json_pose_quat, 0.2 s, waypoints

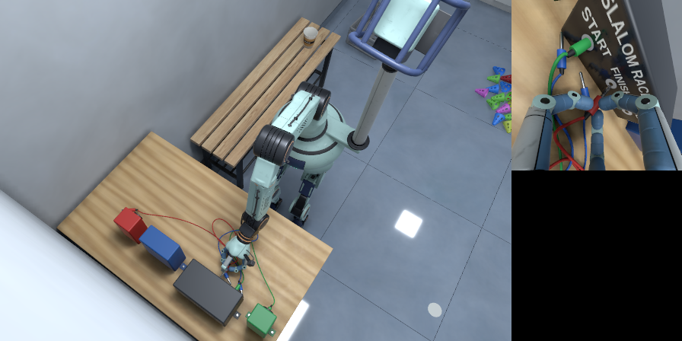R 616 55 47, 72 -3 -69, 32 -87 38, 11, tips 0 -14 132, 11 6 132, -12 8 132. Base. Camera 861 333 1551, -39 -25 -89, -57 82 2
{"arm": {"position": [0.616, 0.055, 0.047], "rotation": [0.115, 0.891, 0.227, 0.375], "gripper": 0.011, "thumb": [0.000, -0.014, 0.132], "index": [0.011, 0.006, 0.132], "middle": [-0.012, 0.008, 0.132]}, "base": [0.000, 0.000, 0.000]}

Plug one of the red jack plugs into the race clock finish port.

{"arm": {"position": [0.628, 0.054, 0.047], "rotation": [0.115, 0.890, 0.227, 0.378], "gripper": 0.000, "thumb": [0.000, -0.010, 0.130], "index": [0.008, 0.005, 0.131], "middle": [-0.007, 0.002, 0.128]}}
